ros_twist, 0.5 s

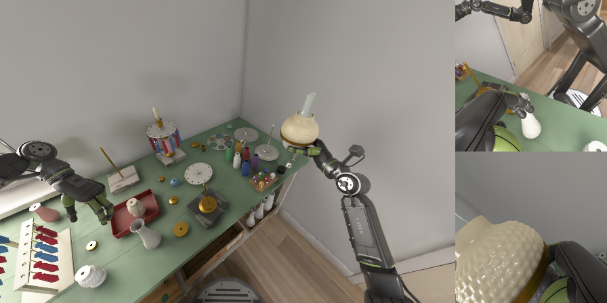R 562 -252 291, 56 82 -11, 83 -56 0, 72, tips 15 5 124, 23 91 125, 6 93 125, -10 43 56, -22 41 51. L 298 419 205, -42 0 -91, 1 100 0, 84, tips 15 3 125, 24 -96 125, 7 -97 125, -10 -41 66, -21 -39 60. Base. Head 1 43. Camera 106 2 666, 73 1 -68, 1 -100 0

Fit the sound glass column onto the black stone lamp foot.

right_twist: {linear: {x: -0.001, y: 0.000, z: 0.000}, angular: {x: 0.00, y: 0.00, z: 0.00}}
right_gripper: {position: 0.057}
right_thumb: {thumb_x: 0.000, thumb_y: 0.000, thumb_z: 0.000}
right_index: {index_x: 0.000, index_y: 0.000, index_z: 0.000}
right_middle: {middle_x: 0.000, middle_y: 0.000, middle_z: 0.000}
right_ring: {ring_x: 0.000, ring_y: 0.000, ring_z: 0.000}
right_little: {little_x: 0.000, little_y: 0.000, little_z: 0.000}
left_twist: {linear: {x: -0.200, y: 0.030, z: -0.056}, angular: {x: 0.01, y: 0.00, z: -0.91}}
left_gripper: {position: 0.085}
left_thumb: {thumb_x: 0.000, thumb_y: 0.000, thumb_z: 0.000}
left_index: {index_x: 0.000, index_y: 0.000, index_z: 0.000}
left_middle: {middle_x: 0.000, middle_y: 0.000, middle_z: 0.000}
left_ring: {ring_x: 0.000, ring_y: 0.000, ring_z: 0.000}
left_little: {little_x: 0.000, little_y: 0.000, little_z: 0.000}
cmd_vel: {linear: {x: 0.000, y: 0.000}, angular: {z: 0.000}}
head: {pan: 0.00, tilt: 0.00}
